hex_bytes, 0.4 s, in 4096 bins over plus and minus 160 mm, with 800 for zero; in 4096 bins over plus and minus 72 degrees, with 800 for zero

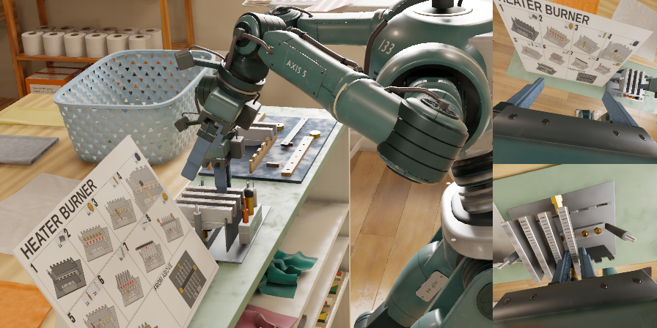R -83 704 1487, 0 100 0, 26 0 97, 17. L -92 479 1141, -46 88 11, 25 1 97, 110. Base. Camera 792, -2 40 92, 100 5 0

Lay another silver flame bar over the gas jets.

82F9C55E58027F380ED84800800800800800800000800800800
